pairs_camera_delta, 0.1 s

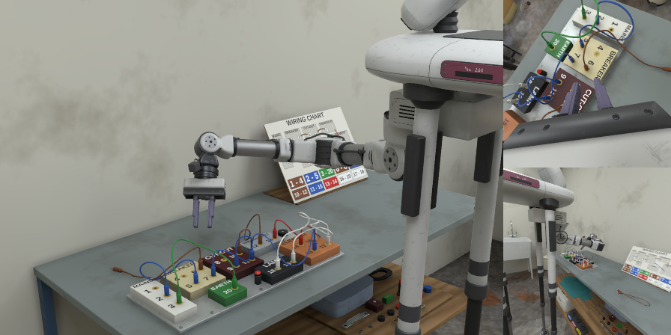R -132 150 1653, -4 94 -33, -100 -1 8, 26. Base. Camera 772, -2 -95 -30

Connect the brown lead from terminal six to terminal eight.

position x=-16 y=-42 z=-12 rotation rx=+8.4 ry=-7.1 rz=-2.2 | base forward=+0 left=+0 turn_left=+0.0
